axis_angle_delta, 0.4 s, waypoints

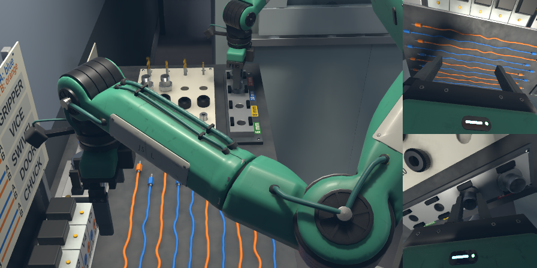R 379 -417 922, 0 -1 -100, -25 -97 1, 27. L 619 296 1117, 0 0 -100, 0 -100 0, 110. Base. Camera 456 890 1676, 2 -81 -59, -100 -1 -2

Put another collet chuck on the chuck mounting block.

right position: 0.0 -0.1 0.0; gripper: 3.9
left position: 0.0 0.0 0.0
base: 0.0 0.0 0.0
